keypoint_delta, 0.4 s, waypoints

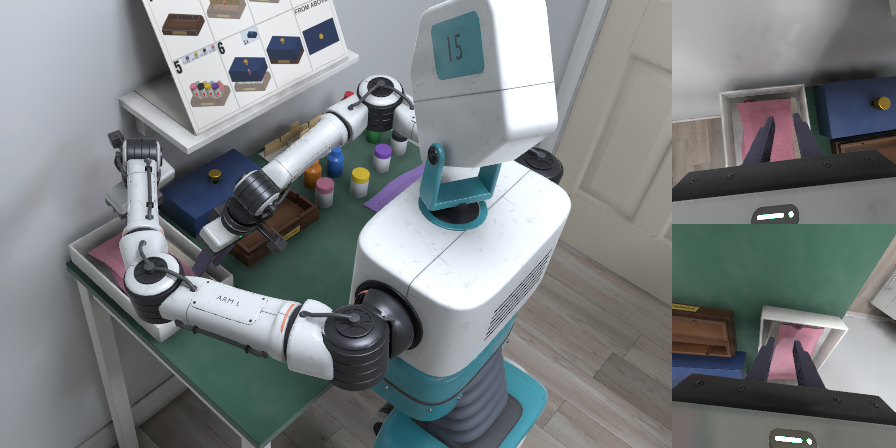R -167 1094 974, -38 91 16, -62 -12 -78, 34. L -317 1093 1088, -17 93 33, 66 -14 74, 34. Base. Camera 1194, 5 70 71, 100 -8 0

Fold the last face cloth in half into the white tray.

R573464497515507491528512471 L554468444497504493511507472 B500500500
